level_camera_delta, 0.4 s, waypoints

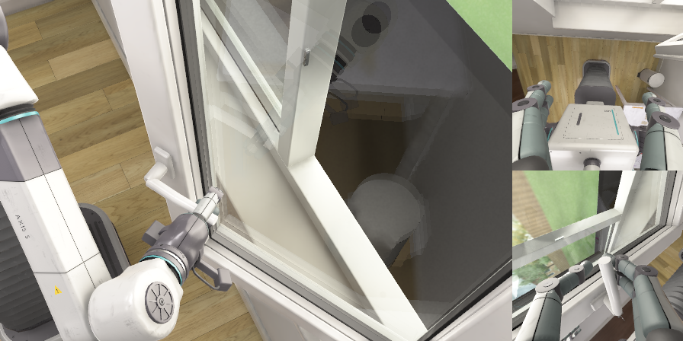R -55 751 363, 29 51 81, -46 82 -35, 14, tips 0 -16 146, 12 14 147, -12 16 147. L -365 589 807, 0 100 0, 45 0 -89, 126, tips 0 75 145, 12 -74 147, -12 -74 147. Camera 2173, 1 87 49, 100 -2 0

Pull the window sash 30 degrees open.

R499503498503499507486t500496500i500505500m500480490 L499500500500500500500
